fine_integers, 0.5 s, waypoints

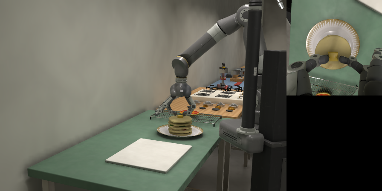R 383 272 104, 1 1 -100, 40 92 1, 28, tips 0 -27 158, 30 121 161, 0 24 160, -30 122 159. Base. Camera -1219 970 510, 94 -29 -17, -29 -96 1
38338,27191,10371,6457,30703,211,2773,0,-2705,15791,3034,12053,16079,0,2398,15990,-3034,12211,15940,0,0,0

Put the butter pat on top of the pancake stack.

38262,27184,11328,6458,30705,207,5181,0,-3961,16408,3034,12478,15643,0,3837,16746,-3034,12524,15620,-1,-1,-2
